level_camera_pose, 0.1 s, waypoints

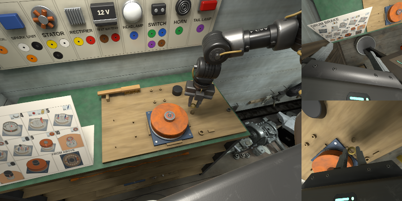R 198 534 420, -1 100 0, 98 1 -21, 26. L -426 136 123, 9 97 20, 96 -4 -26, 110. Base. Head -18 50. Camera 632, 0 77 64, 100 0 0
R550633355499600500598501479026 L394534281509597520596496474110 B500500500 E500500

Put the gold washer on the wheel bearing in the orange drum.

R531623344500600500598500478001 L393534281510598520596496474110 E503498
